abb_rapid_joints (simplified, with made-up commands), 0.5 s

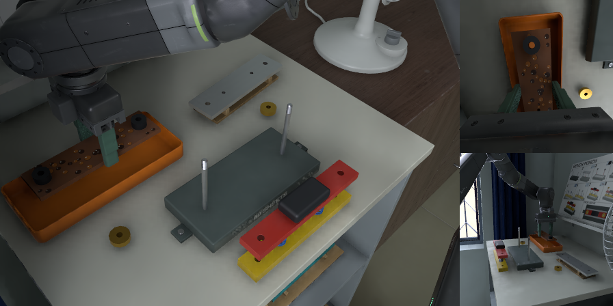R joints -20 54 57 0 70 -55, 683 157 67, 0 0 -100, -97 25 0, 56. Torso joints 427. Camera 273 478 576, 34 -59 -73, -85 -53 3
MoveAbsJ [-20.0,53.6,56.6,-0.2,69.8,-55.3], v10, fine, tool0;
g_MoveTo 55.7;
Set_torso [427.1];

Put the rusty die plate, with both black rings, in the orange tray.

MoveAbsJ [-19.9,56.4,58.4,-0.1,64.7,-54.4], v100, fine, tool0;
g_MoveTo 45.6;
